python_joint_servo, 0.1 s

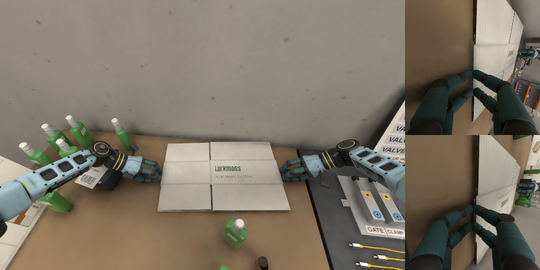R joints 53 50 -85 44 142 -74 -120, 482 -318 17, 0 76 -64, -1 64 76, 0, tips 19 -6 130, 19 7 130, -19 5 130, -19 -8 130. L joints 44 49 -72 71 -56 56 -97, 478 173 17, 1 -76 -65, 1 -65 76, 0, tips 18 6 130, 19 -7 130, -19 -5 130, -19 8 130. Torso joints 812. Base. Head 0 49. Camera 132 0 649, 66 0 -75, 0 -100 0
right.servo_j([0.931, 0.874, -1.478, 0.775, 2.483, -1.298, -2.099])
right.gripper.move(0.000)
right.move_thumb(0.019, -0.006, 0.130)
right.move_index(0.019, 0.007, 0.130)
right.move_middle(-0.019, 0.005, 0.130)
right.move_ring(-0.019, -0.008, 0.130)
left.servo_j([0.772, 0.848, -1.258, 1.243, -0.974, 0.980, -1.688])
left.gripper.move(0.000)
left.move_thumb(0.018, 0.006, 0.130)
left.move_index(0.019, -0.007, 0.130)
left.move_middle(-0.019, -0.005, 0.130)
left.move_ring(-0.019, 0.008, 0.130)
torso.move(0.812)
base.move(0.000, 0.000, 0.000)
head.move(0.001, 0.850)

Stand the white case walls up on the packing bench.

right.servo_j([0.928, 0.887, -1.477, 0.822, 2.478, -1.270, -2.079])
right.move_thumb(0.019, -0.004, 0.130)
right.move_index(0.019, 0.004, 0.129)
right.move_middle(-0.019, 0.001, 0.129)
right.move_ring(-0.019, -0.005, 0.129)
left.servo_j([0.773, 0.844, -1.263, 1.260, -0.983, 0.964, -1.670])
left.move_thumb(0.018, 0.005, 0.130)
left.move_index(0.019, -0.004, 0.129)
left.move_middle(-0.019, -0.001, 0.129)
left.move_ring(-0.019, 0.005, 0.129)
head.move(-0.001, 0.850)
